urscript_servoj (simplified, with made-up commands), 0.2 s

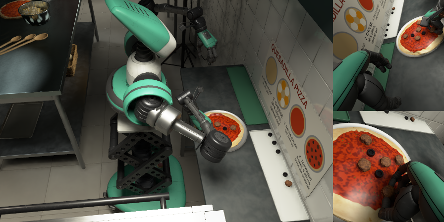R joints 77 36 -106 141 39 -114 152, 293 -100 14, 8 8 -99, 70 -71 -1, 13, tips 17 25 107, 18 63 108, 7 43 69, -10 41 61, -22 40 56. L joints 114 89 -89 138 108 -67 -3, 330 191 235, 1 1 -100, -59 81 0, 62, tips 15 -8 124, 24 -85 125, 6 -86 125, -9 -40 66, -21 -39 59. Torso joints 309. Base. Camera 33 -1015 1162, 6 68 -73, 100 -9 -1
right: servoj([1.3485, 0.6330, -1.8536, 2.4560, 0.6784, -1.9979, 2.6477])
right: rq_move(220)
right: set_thumb([0.017, 0.025, 0.107])
right: set_index([0.018, 0.063, 0.108])
right: set_middle([0.007, 0.043, 0.069])
right: set_ring([-0.010, 0.041, 0.061])
right: set_little([-0.022, 0.040, 0.056])
left: servoj([1.9889, 1.5519, -1.5472, 2.4168, 1.8830, -1.1677, -0.0488])
left: rq_move(90)
left: set_thumb([0.015, -0.008, 0.124])
left: set_index([0.024, -0.085, 0.125])
left: set_middle([0.006, -0.086, 0.125])
left: set_ring([-0.009, -0.040, 0.066])
left: set_little([-0.021, -0.039, 0.059])
set_torso([0.309])
set_base([0.000, 0.000, 0.0000])

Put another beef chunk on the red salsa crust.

right: servoj([1.3342, 0.6303, -1.8692, 2.4436, 0.6566, -1.9842, 2.6507])
right: rq_move(229)
right: set_thumb([0.017, 0.026, 0.106])
right: set_index([0.018, 0.059, 0.106])
right: set_ring([-0.010, 0.041, 0.062])
right: set_little([-0.021, 0.040, 0.056])
left: servoj([1.9875, 1.5535, -1.5487, 2.4176, 1.8821, -1.1656, -0.0500])
left: rq_move(91)
left: set_index([0.024, -0.086, 0.125])
left: set_ring([-0.010, -0.040, 0.065])
left: set_little([-0.020, -0.039, 0.059])
set_torso([0.310])
set_base([0.000, 0.000, 0.0001])
